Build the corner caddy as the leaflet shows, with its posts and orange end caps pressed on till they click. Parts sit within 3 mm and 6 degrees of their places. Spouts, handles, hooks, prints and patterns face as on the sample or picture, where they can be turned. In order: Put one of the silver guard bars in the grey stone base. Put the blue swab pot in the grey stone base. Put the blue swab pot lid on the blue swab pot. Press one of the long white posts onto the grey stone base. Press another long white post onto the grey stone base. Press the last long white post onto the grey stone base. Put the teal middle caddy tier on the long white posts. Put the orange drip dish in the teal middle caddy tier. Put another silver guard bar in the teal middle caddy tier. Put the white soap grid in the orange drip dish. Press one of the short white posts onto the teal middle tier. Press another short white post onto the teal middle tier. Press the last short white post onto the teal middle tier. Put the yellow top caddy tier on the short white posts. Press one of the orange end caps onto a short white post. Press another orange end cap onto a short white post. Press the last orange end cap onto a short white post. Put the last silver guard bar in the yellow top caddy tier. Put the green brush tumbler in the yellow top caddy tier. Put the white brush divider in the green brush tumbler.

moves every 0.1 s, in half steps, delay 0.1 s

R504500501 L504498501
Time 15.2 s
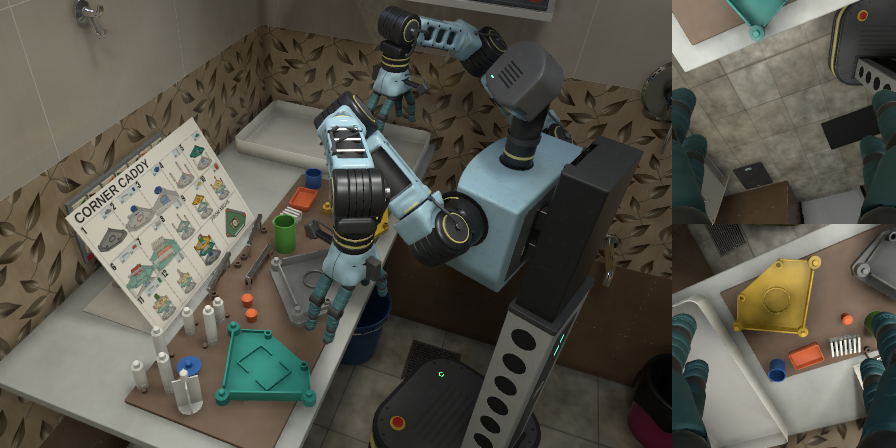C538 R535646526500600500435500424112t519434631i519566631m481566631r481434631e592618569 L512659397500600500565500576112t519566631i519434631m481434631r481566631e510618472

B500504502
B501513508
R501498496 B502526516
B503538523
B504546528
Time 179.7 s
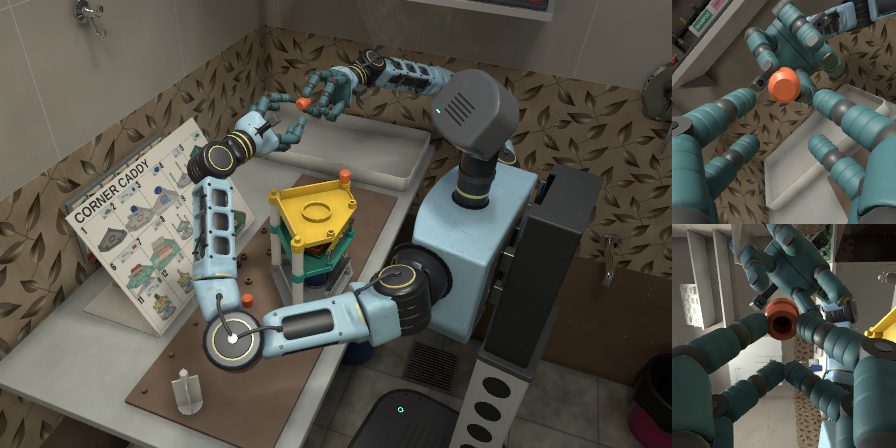C538 R494623500450500414500600500015t519484630i519515630m481506628r481494628e589648573 L481626494552498585561571464036t519527631i519474631m481474631r481526631e469669385

L512500514r500493500
Lt500496500i500505500m500504500r500495500
Lt500501500i500504500m500503500r500496500
Li500504500r500497500
Ri500486494m500495498r500505498 Lt500496499i500504499m500505499r500495499
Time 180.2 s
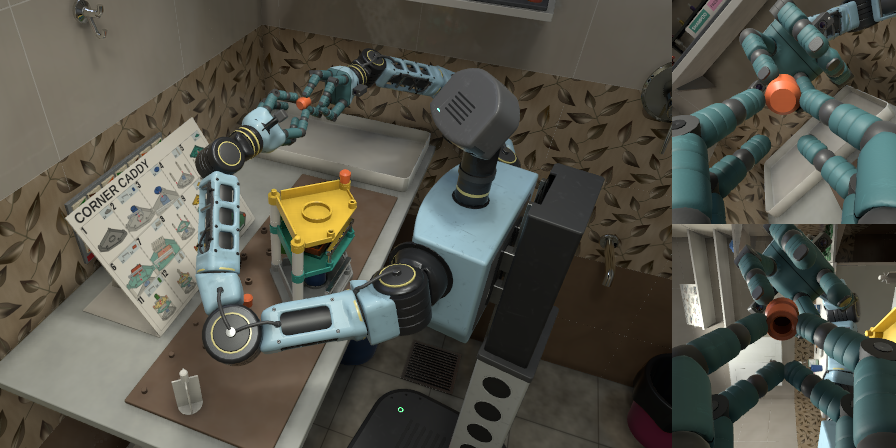C538 R494623500450500414500600500015t519483630i519515630m481506628r481494628e590648573 L483626498552498585561571465022t519518631i519480631m481483631r481518631e468669388

Lt500488496i500513495m500514494r500487494
Lt500489496r500487494
L502498501t500498500i500504499m500501500r500498500
Lt500504501i500498501m500490504r500509504
L504498501t500506501i500497500m500488504r500512504
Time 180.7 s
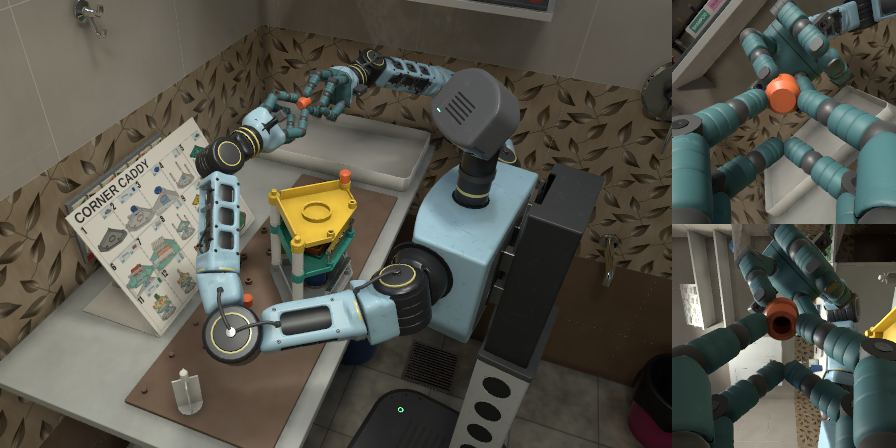C538 R494623500449500414500600500015t519483630i519514630m481506628r481494628e590648573 L483626498552498585561571465018t519517630i519482631m481493627r481507627e468669388

Li500497500
hold
Lt500500499m500496500r500505500
Lt500499500
Lm500497500
hold
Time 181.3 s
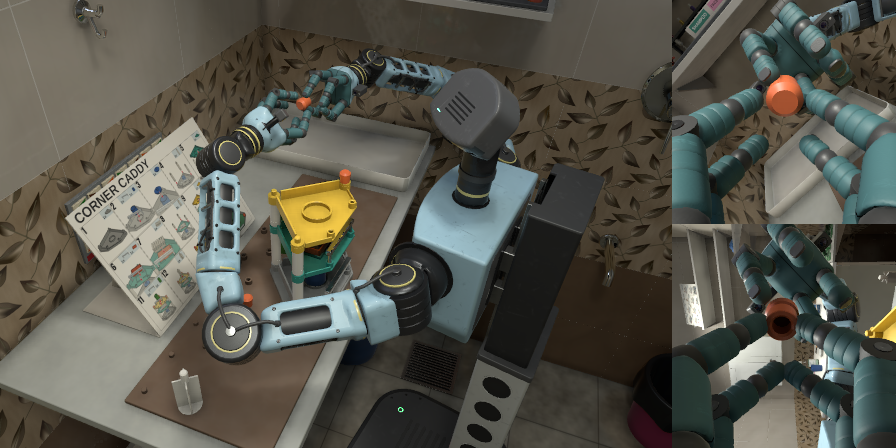C538 R494623500450500414500600500015t519483630i519514630m481506628r481494628e589648573 L483626498552498585561571465027t519522631i519479631m481480631r481521631e468669389

L504500501
hold
L505498504t500495500i500504500m500504500r500495500
hold
Lt500495500i500504500m500504500
Lt500496499i500504499m500504499r500496499
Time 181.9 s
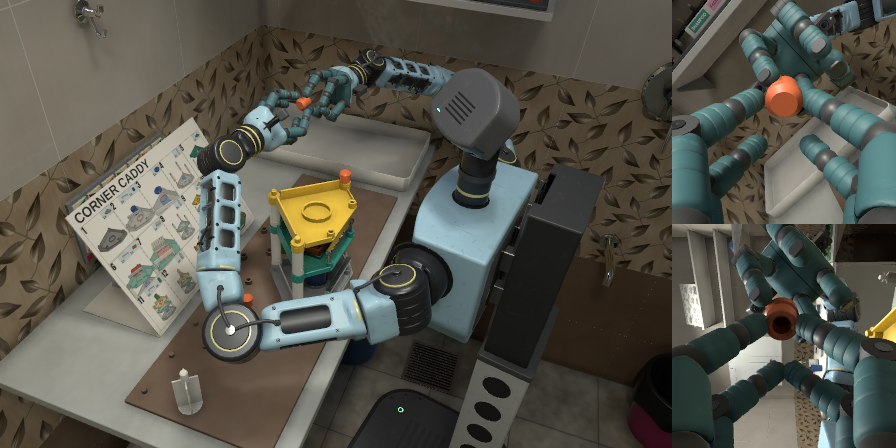C538 R494623500450500414500600500015t519483630i519514630m481506628r481494628e589648573 L484626499552498585561571465022t519519631i519480631m481481631r481519631e468669389

Lt500489495i500516494m500514494r500486494
Lt500483492i500525488m500523489r500477489
Lt500485493i500523489m500519491r500481491
Lt500487495i500521491m500509496r500491496
Lt500488495i500520492m500506497r500494497
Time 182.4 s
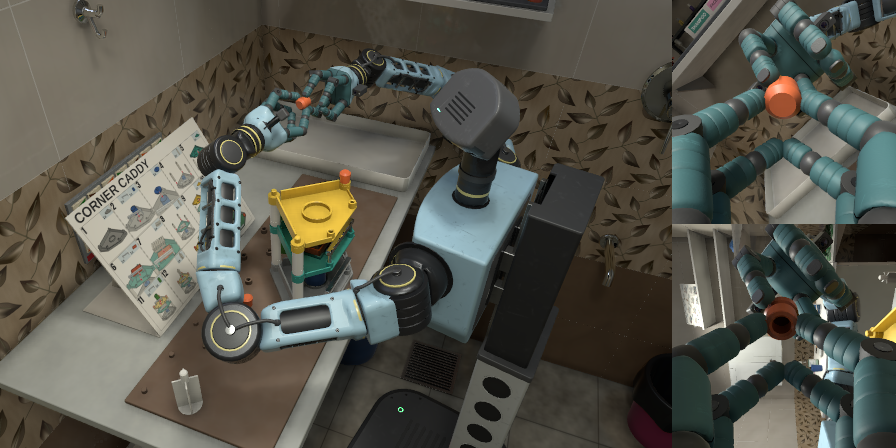C538 R494623500450500414500600500015t519483630i519514630m481506628r481494628e589648573 L484626499552498585561571465018t519517630i519482630m481494626r481505626e468669389

Li500519492
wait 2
Rt500505499i500493498m500497499r500503499 Lt500488496
Rt500501500i500499500m500499500r500499500 Li500520492
Rt500498500i500502500m500502500r500498500
Rt500496500i500504500m500504500r500496500
Rt500490500i500510500m500514501r500486501
Rt500489500i500511500m500516502r500484502 L503500499
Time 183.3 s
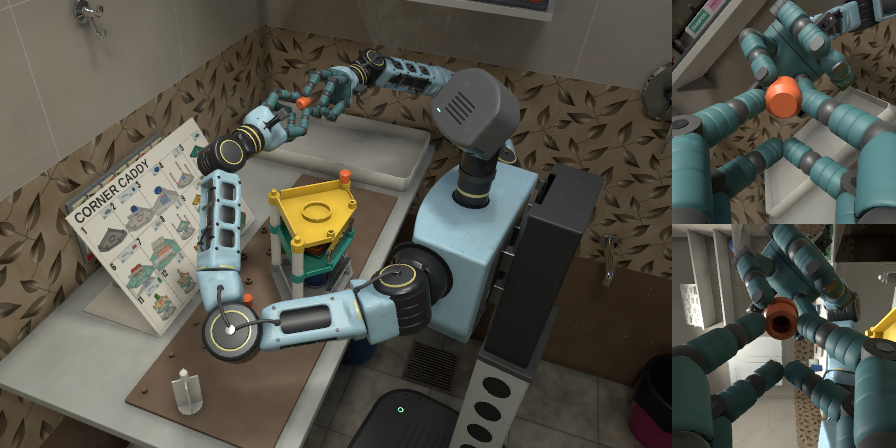C538 R494623500450500414500600500020t519481631i519516631m481508628r481492628e590648573 L484626499552498585561571465019t519517630i519482630m481494626r481506626e468669389

Rt500495500i500508500m500514502r500486502
Rm500509502r500491502
Rm500505501r500495501
Rm500503501r500497501
hold
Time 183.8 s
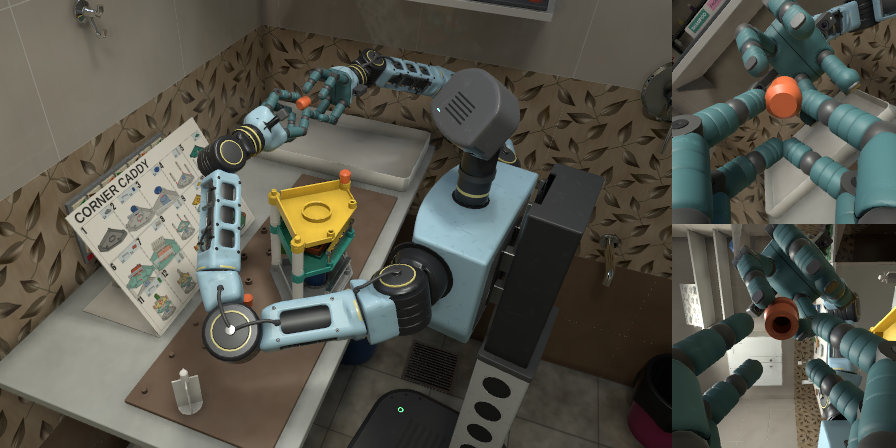C538 R494623500450500414500600500037t519473631i519526631m481525631r481475631e589648573 L484626499552498585561571465019t519517630i519482630m481494626r481506626e468669389

R504500501
R505500504m500501500r500499500
R508500507
R513498517
R520498529
R526504542504500495500 L501500496497500501500
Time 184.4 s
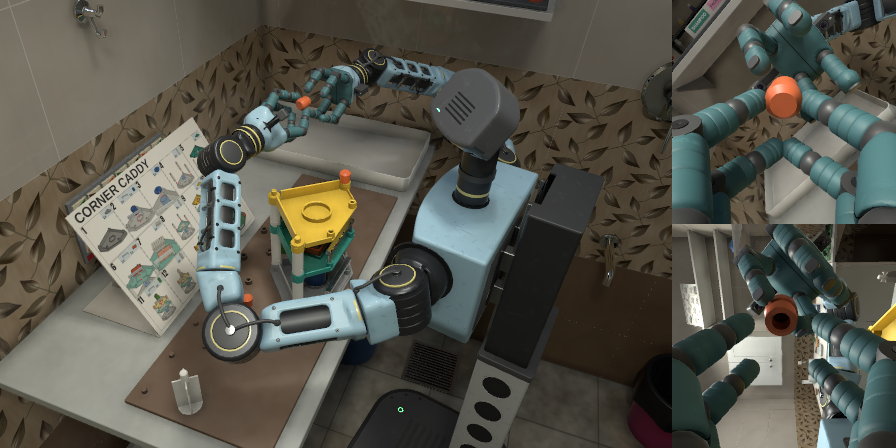C538 R495623501450500414500600500037t519473631i519526631m481526631r481474631e591649573 L484626499552498585561571465019t519517630i519482630m481494626r481506626e468669389

R530514550510500488500 L498504493490500505500
R530528550519502474500 L494510487477500514500
R527544546529502461500 L490518480462500521500
R523558541538506447500 L484526472448500532500t500482492i500528486m500514492r500486492
R518568537547508437500 L479532466435500538500t500478490i500533482m500519489r500481488
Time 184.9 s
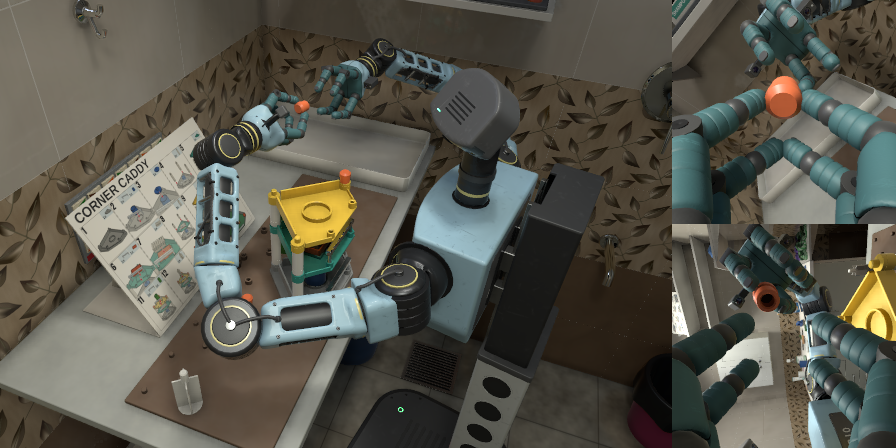C538 R501628512450515415513599509037t519473631i519526631m481526631r481474631e598649573 L483628497552511585556570456019t519517630i519482630m481494626r481506626e468664389

R516576535553514433500e481448486 L476536463428498542500t500477489i500535480m500521487r500479487
R514578536555518434500 L474538462425498545500e505412535
R516578535556524436500 L477540461422498546500e510412547
R516578535558526437500 L479538462422498546500e514416555
R515580532559528439500 L478540464422498546500e516426562
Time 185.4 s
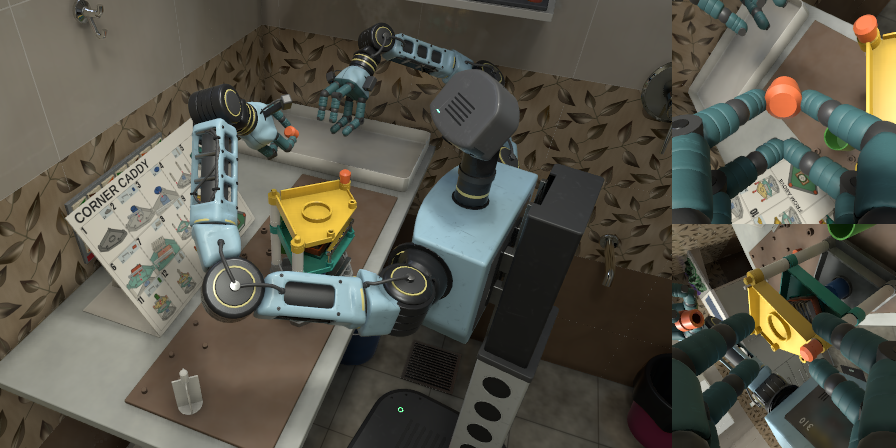C538 R505645521462565435559572537037t519473631i519526631m481526631r481473631e595639571 L477638489539566564537552423018t519516630i519482630m481495626r481505626e468647394

R513582531563530442500 L477540465424500547500e520430563
R512580529563532449500 L479542468427500544500e527432555
R512576527561532454500 L484542472435500540500e530434543
R512566523554528463500 L489538475450498532500e528446530
R510552516543522472500 L493532483465500523500e519464519
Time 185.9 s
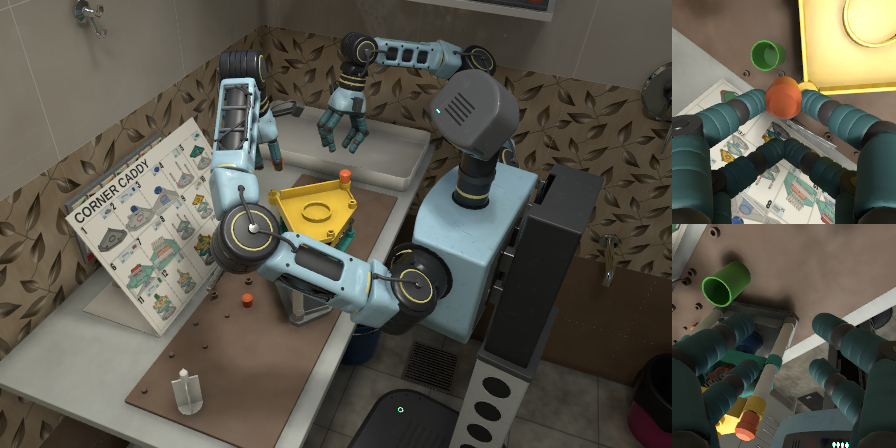C538 R508664529487597479589521540037t519473631i519526631m481526631r481473631e586628565 L471648481510598517526513404018t519516630i519482630m481495626r481505626e473632406

R508534509529514482500 L495522488479500512500e512480510
R505516504
hold
R503500499503500499500
hold
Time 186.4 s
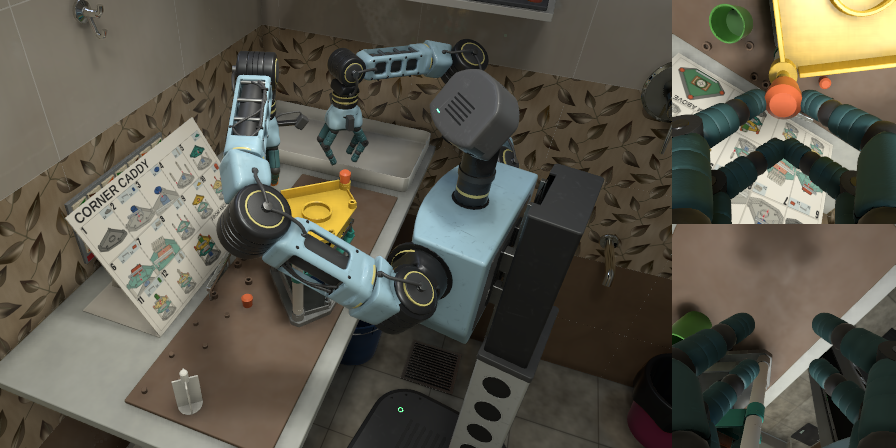C538 R509672533500600500595500532037t519473631i519526631m481526631r481473631e580624561 L469652478500600500525500403018t519516630i519482630m481495626r481505626e476626408

L503500499
R501500498
hold
hold
R501500496
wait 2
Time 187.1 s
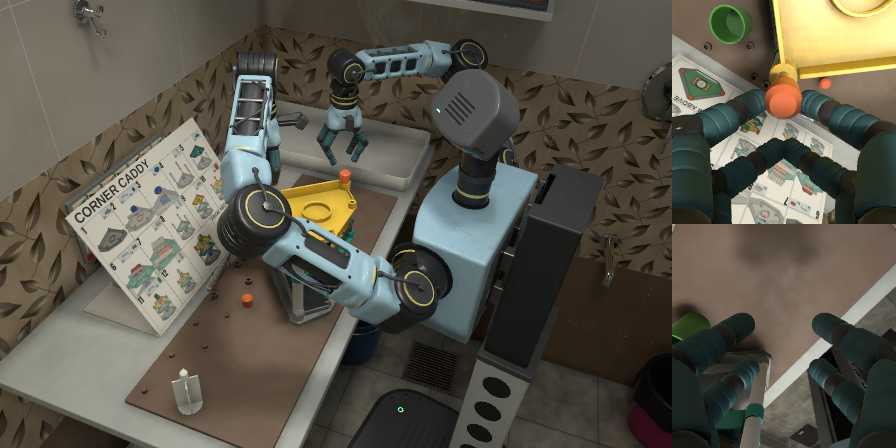C538 R509672533500600500595500532037t519473631i519526631m481526631r481473631e580624561 L469652478500600500525500403018t519516630i519482630m481495626r481505626e476627408

hold
R503500499
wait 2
L503504499502500501500
L503508499e502496494
L503514499504500501500e504496489
L501516498504500501500e502496486
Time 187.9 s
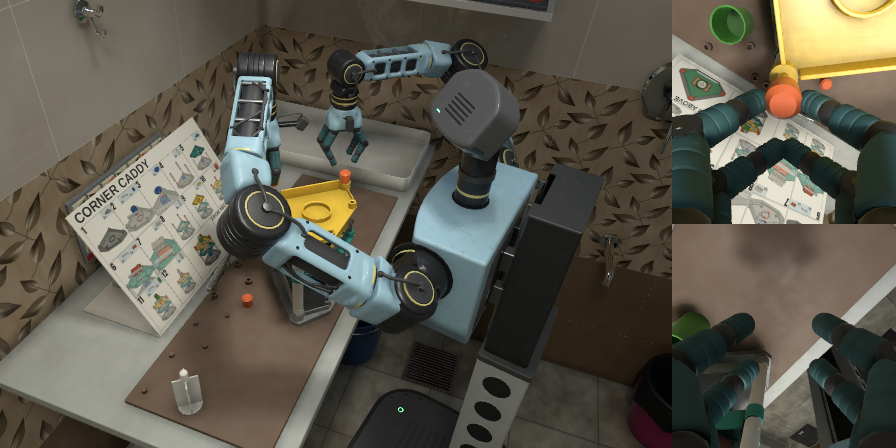C538 R509672532500600500595500532037t519473631i519526631m481526631r481473631e580624561 L469653478500600501525501403018t519516630i519482630m481495626r481505626e476627407

L503518497504500501500e500502487
L501518496
L501518498502500501500
L501516498
L503512499
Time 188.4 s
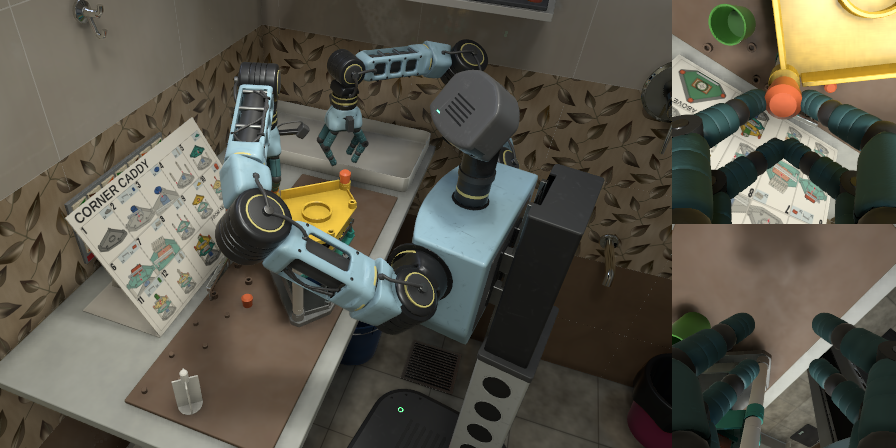C538 R509672532500600500595500532037t519473631i519526631m481526631r481473631e580624561 L469657478499600503525503403018t519516630i519482630m481495626r481505626e476627404

hold
hold
hold
L503504499
L501512498
L501516498
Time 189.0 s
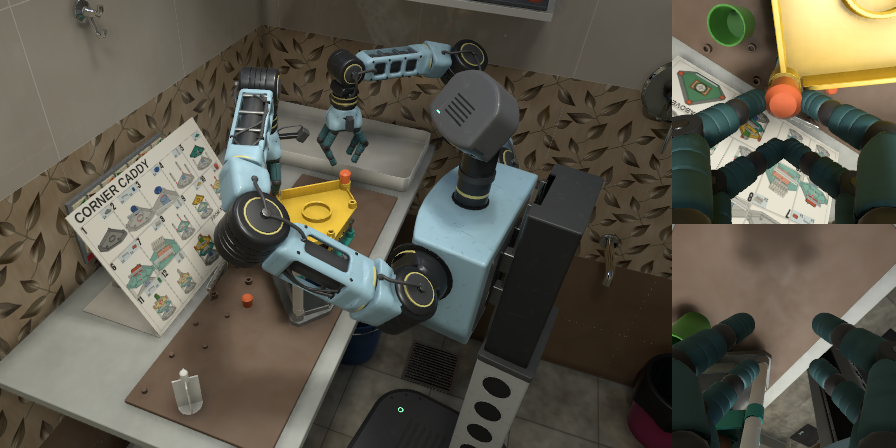C538 R509672532500600500595500532037t519473631i519526631m481526631r481473631e580624561 L469659478499600503525503403018t519516630i519482630m481495626r481505626e475627404

L501518498t500478491i500535479
L501522498
L500526500
Lt500477489i500534481
hold
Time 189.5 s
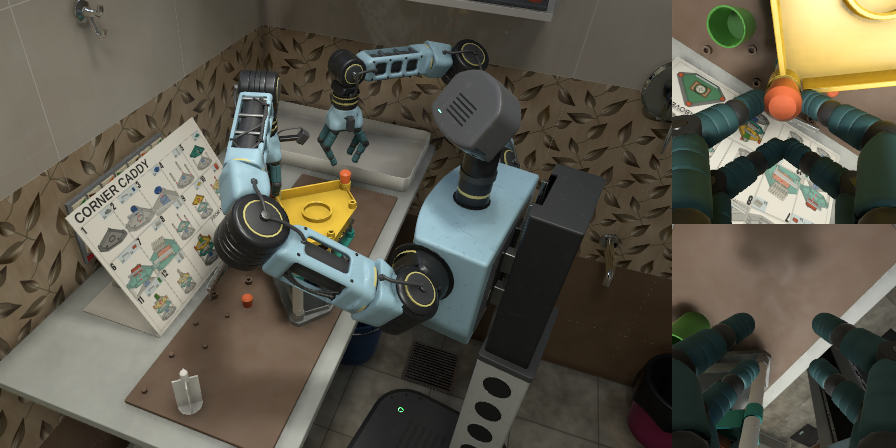C538 R510672532500600500595500532037t519473631i519526631m481526631r481473631e580624561 L470660478500600504525504403017t519516630i519482630m481495626r481505626e475628403

L500524500
hold
hold
L500526500
L500528500
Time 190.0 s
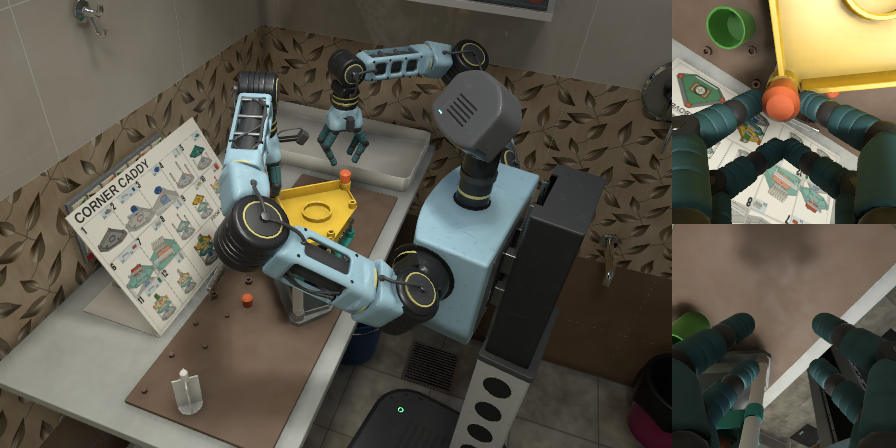C538 R510672532500600501595500532037t519473631i519526631m481526631r481473631e580624561 L470660478500600504525504403017t519515629i519481630m481495626r481505626e474629403

hold
L499528502
hold
hold
L499514502
L499502502t500485494i500528487m500515491r500484491
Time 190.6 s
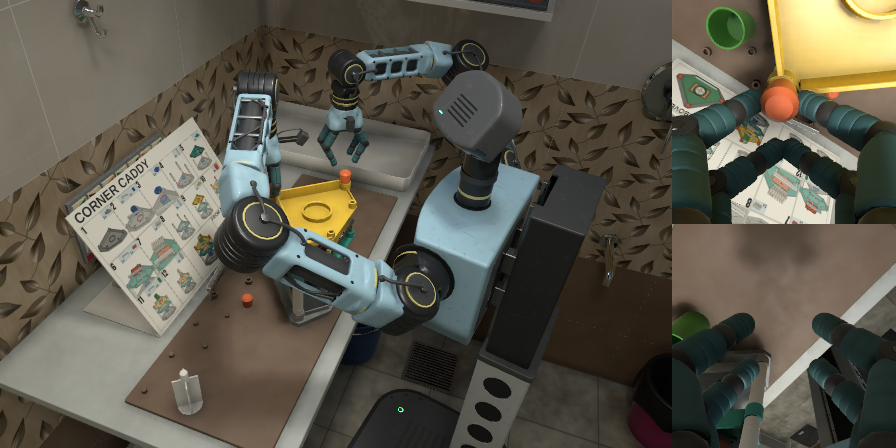C538 R510672532500600501595500532037t519473631i519526631m481526631r481473631e580624561 L470661478501600505525504403017t519514628i519481630m481495626r481505626e474629403

L501498503t500494498i500510497m500505497r500494497
L502496501t500500499i500499500m500499500r500501500
Lt500502499i500496500m500497500r500503500
L503494499t500503499i500494500m500496500r500505500
L503488499t500508501i500491501m500487503r500514503
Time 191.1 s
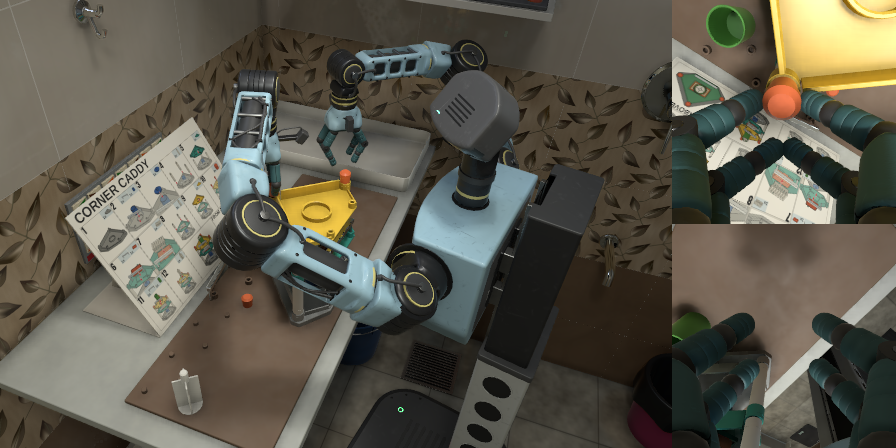C538 R509672532500600500595500532037t519473631i519526631m481526631r481473631e580624561 L469660478500600503525503403022t519517629i519479630m481493626r481507627e475628404

L501480496t500510502i500494501m500485504r500515504
L495470488499506502500t500507503i500498501m500486504r500514504
L488464473499512502500t500502501m500491502r500509502e506488489
L477476455497522501500t500500501m500494501r500506501e501498471
L469502440498530499500e501504452
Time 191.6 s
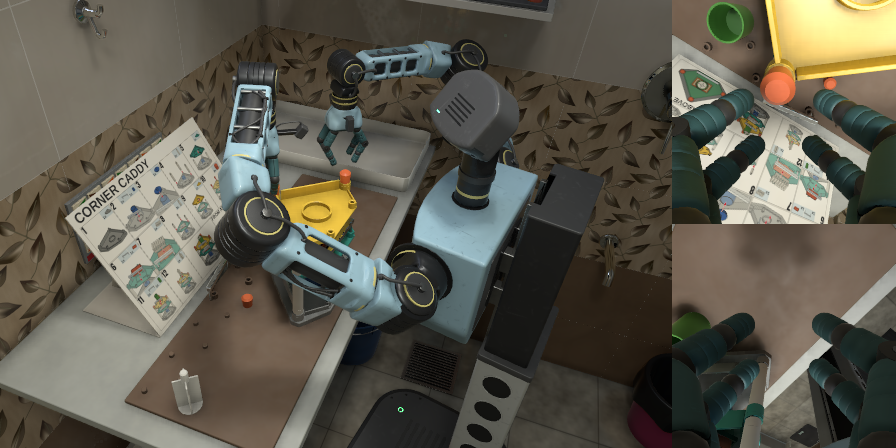C538 R509672532500600500595500532037t519473631i519526631m481526631r481473631e580624561 L468655477499600503522503403038t519527631i519473631m481477630r481523631e475627403

L465548432498534499500e495520436
L463588432498534499500e490540427
L467620439497530501500e486556432
L473636447497526501500e485564441
L480644458498522499500e489564450
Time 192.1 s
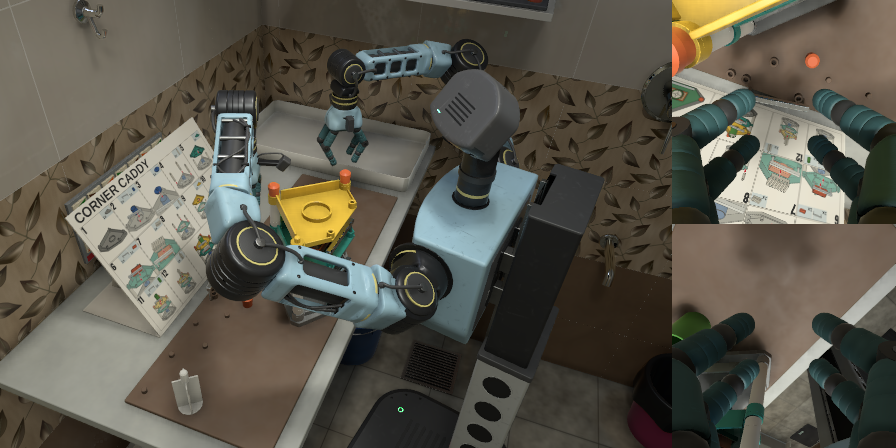C538 R509672532500600500595500532037t519473631i519526631m481526631r481473631e580624561 L460667463500600502498502400037t519526631i519473631m481474631r481526631e474633390

L484646464498520499500
L488638471498516499500
L491624476498512499500
L495596484
L497568489499504502500
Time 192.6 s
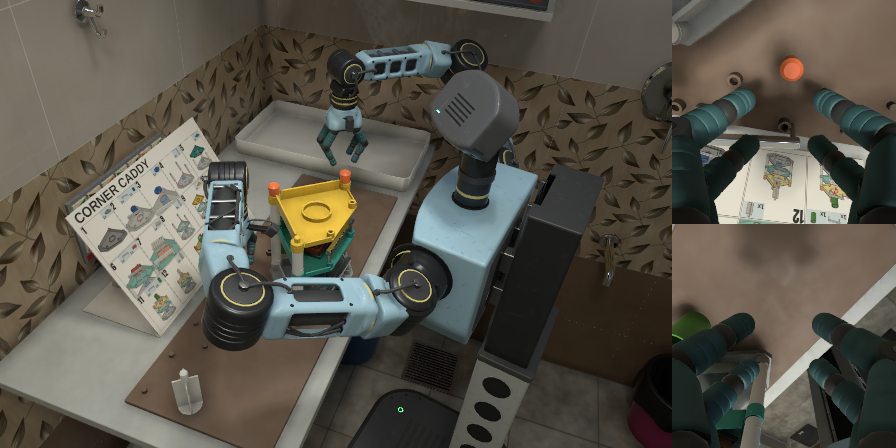C538 R509672532500600500595500532037t519473631i519526631m481526631r481473631e580624561 L456698455500600500484500401037t519526631i519473631m481474631r481526631e472646380

L499538496
hold
L503502499500500500500
hold
hold
L502514501
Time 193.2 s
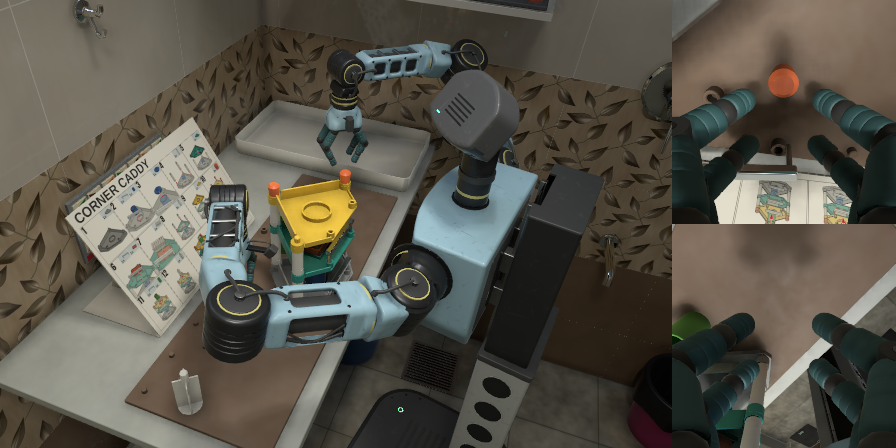C538 R509672532500600500595500532037t519473631i519526631m481526631r481473631e580624561 L456707454500600500482500402037t519526631i519473631m481474631r481526631e472650379

L502528501
L503538499
L503534499t500494500i500506500m500505501r500494500
L503526499t500497500i500503500m500502500r500497500
L502518501t500489497i500515496m500515496r500485496
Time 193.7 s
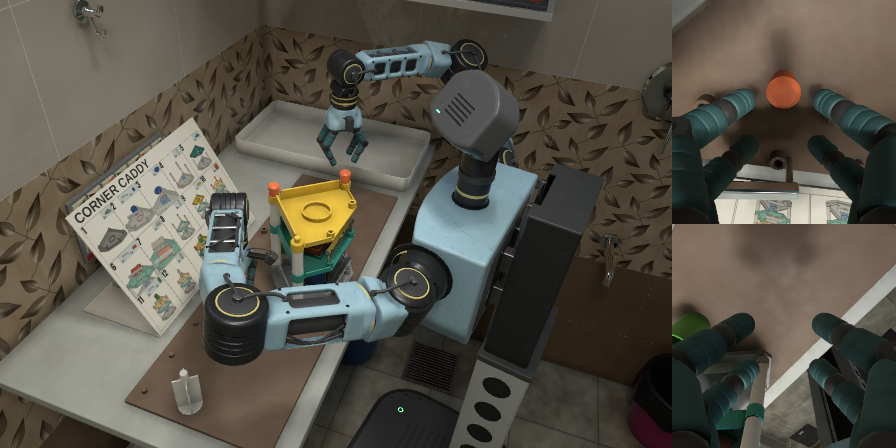C538 R509672532500600500595500532037t519473631i519526631m481526631r481473631e580624561 L456713454500600500482500402035t519525631i519474631m481474631r481525631e471652379

Lt500494500i500505500m500505500r500495500
Li500504500
Lt500503501i500497501m500501502r500499502
Lt500495498i500508498m500507498r500493498
Lt500486494i500522491m500520491r500480491
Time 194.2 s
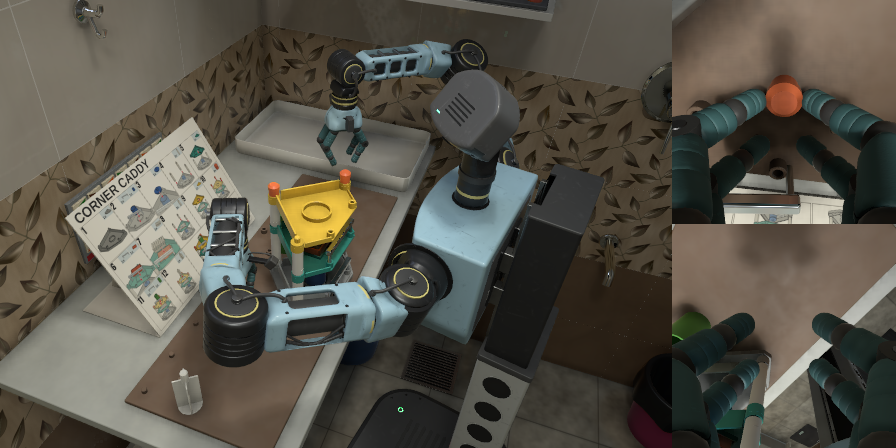C538 R509672532500600501595500532037t519473631i519526631m481526631r481473631e580624561 L456715454500600500482500402022t519519631i519480631m481482631r481517631e471652379

Lt500478490i500532484m500529484r500471484
Lt500480492i500529486m500522488r500478488
Lt500482493i500527487m500515493r500486493
L503500499t500483494i500526488m500513494r500487494
Lt500484494i500525489m500512494r500488494
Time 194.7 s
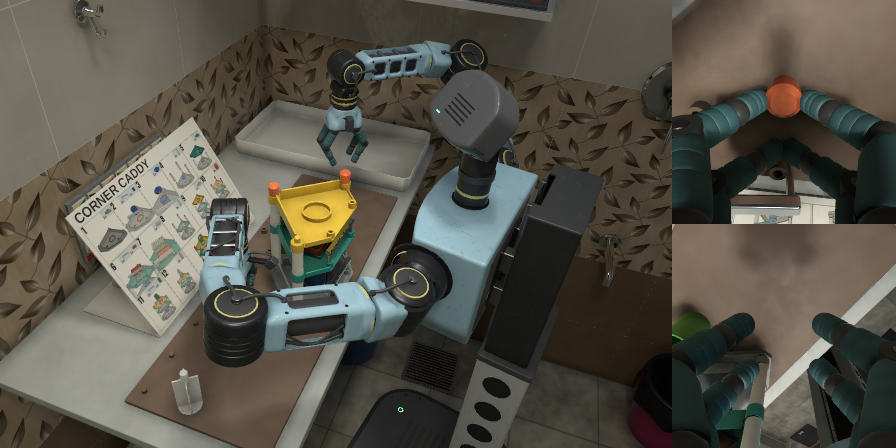C538 R509672532500600500595500532037t519473631i519526631m481526631r481473631e580624561 L456715454500600500482500402018t519517630i519483630m481494626r481505626e471653379

Lt500485495i500523490m500510495r500489495
Lt500487495i500521491m500509495r500491495
Li500520492m500507496r500493496
L503498499t500489496i500518493m500505497r500494497
L503490499i500517494m500505498r500495498
L503480499t500487495i500521491m500509496r500492496
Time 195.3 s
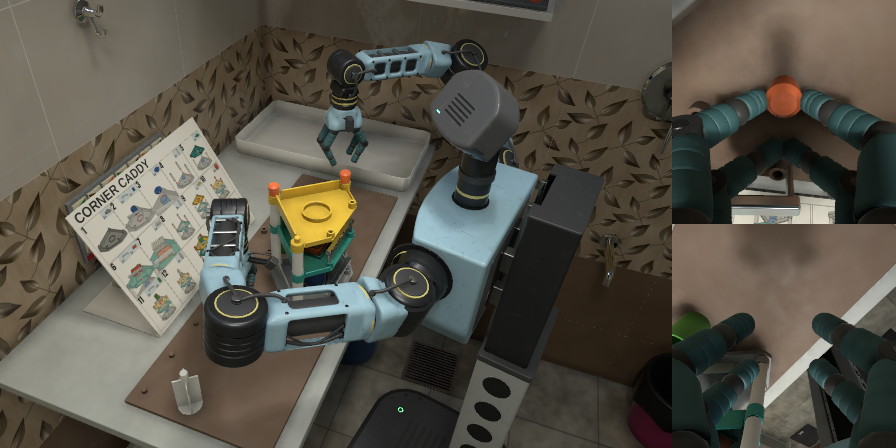C538 R509672532500600500595500532037t519473631i519526631m481526631r481473631e580624561 L456715454500600500482500402018t519517630i519482630m481494627r481506627e471653379

L504454499t500480491i500531483m500519489r500482489
L509426499t500478489i500534480m500521486r500479486
L514394496t500477489i500535480m500522486r500478486
L521370492e511454497
L531356487
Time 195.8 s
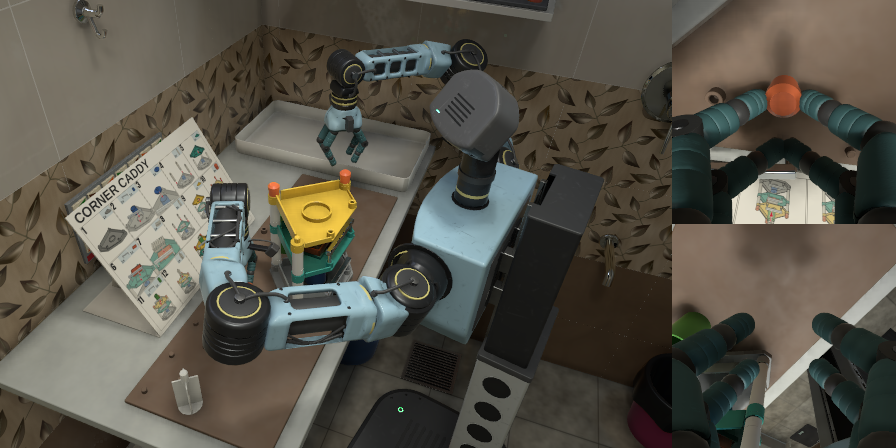C538 R509672532500600500595500532037t519473631i519526631m481526631r481473631e580624561 L457704454500600500482500402017t519516630i519483630m481495627r481505627e472649378

L543350484
L557352480
L566356477e519450500
L576366472e521450498
L583378470e522452497
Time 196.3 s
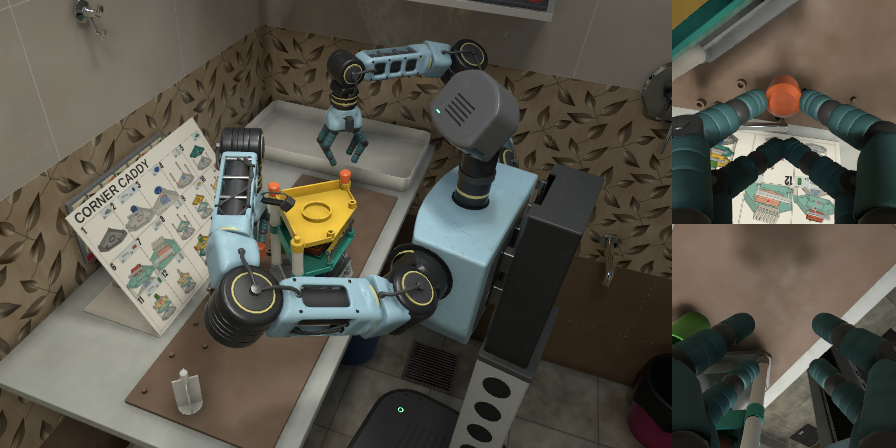C538 R509672532500600500595500532037t519473631i519526631m481526631r481473631e580624561 L466672450499600501482501402017t519516630i519483630m481495627r481505627e476639377

L581406471e520462496
L572438473
L555474480
L536498486
L521506494
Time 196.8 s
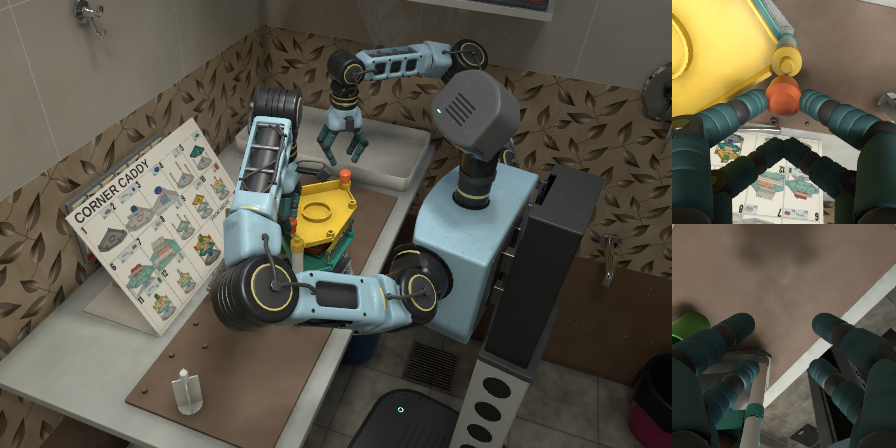C538 R509672532500600500595500532037t519473631i519526631m481526631r481473631e580624561 L482653444499600500482500402017t519516630i519483630m481495627r481505627e480631375

L509504497
hold
hold
L503502499502500501500
L503506499504500501500
L503512499
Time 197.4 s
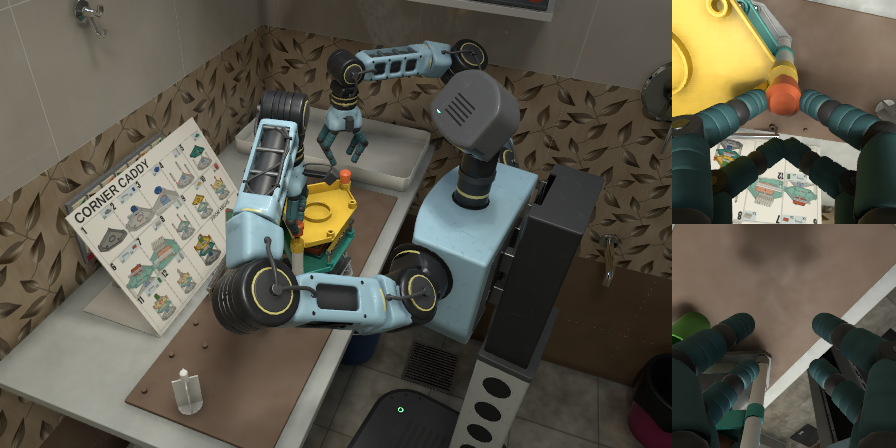C538 R509672532500600500595500532037t519473631i519526631m481526631r481473631e580624561 L484654443500600500482500402017t519516630i519483630m481495627r481505627e480632374

L503516499504500501500t500478490i500536479
L503518499
L503516499501500503500
L503510499
L503506499
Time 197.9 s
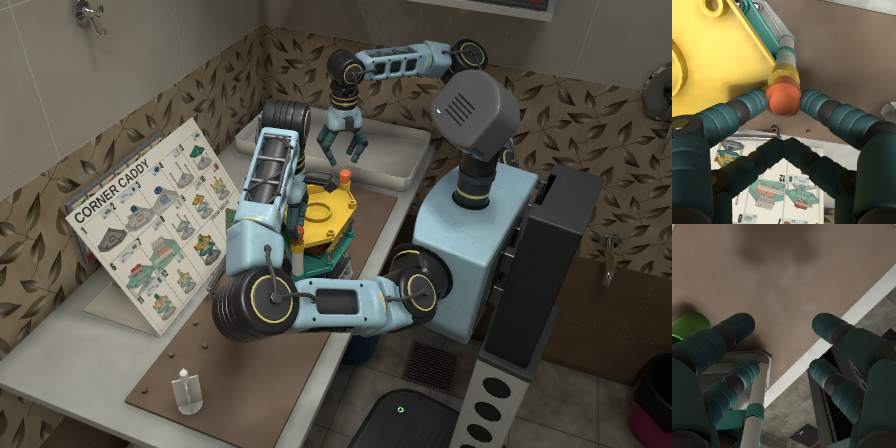C538 R509672532500600500595500532037t519473631i519526631m481526631r481473631e580624561 L484657443499600503482502402017t519516630i519483630m481495627r481505627e480634372

hold
hold
hold
L503504499
L503512499
L503516499
